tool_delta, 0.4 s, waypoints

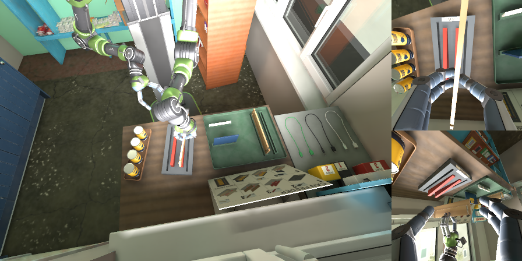R -234 734 539, 59 64 -50, 64 0 76, 86, tips 0 -52 146, 12 51 148, -12 51 147. L -82 744 337, -15 99 3, 98 16 -12, 3, tips 0 11 145, 12 -9 146, -12 -9 146. Base. Camera 1734, -3 90 44, 100 4 0

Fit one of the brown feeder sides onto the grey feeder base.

R500500500500500500524t500488500i500512499m500512499 L510514547495498490497t500490496i500510496m500510496 B500500500
